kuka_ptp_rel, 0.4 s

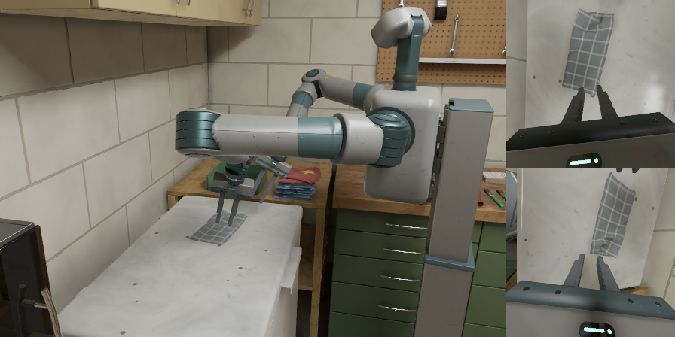R joints 101 36 -125 129 -130 54 7, 545 -114 81, 37 22 -90, 90 16 41, 31. L joints 97 35 -117 123 -117 60 30, 562 121 82, 29 -13 -95, -88 -42 -21, 30. Torso joints 764. Base. Camera -34 1243 665, 38 -87 -30, -91 -40 1

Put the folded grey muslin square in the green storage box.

R: PTP_REL {A1 2.44, A2 0.12, A3 -0.17, A4 1.23, A5 3.66, A6 1.38, A7 -7.58}
R: GRIP(34.6)
L: PTP_REL {A1 -0.08, A2 -3.35, A3 3.09, A4 -7.59, A5 10.62, A6 1.71, A7 5.06}
L: GRIP(33.0)
SET_torso({t1 -0.8})
